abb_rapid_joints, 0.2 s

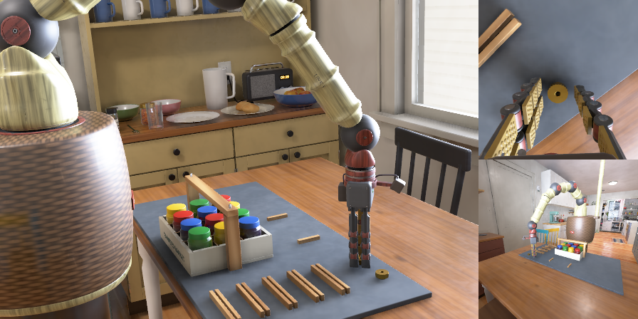R joints 8 56 39 53 1 32 -160, 693 -87 37, 0 1 -100, 47 88 0, 44. Torso joints 402. Camera 224 -1235 608, 17 95 -26, 98 -20 -7
MoveAbsJ [7.7,55.8,38.7,52.8,0.7,32.4,-160.4], vmax, fine, tool0;
g_MoveTo 44.3;
Set_torso [402.2];

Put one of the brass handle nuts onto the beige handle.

g_MoveTo 15.3;
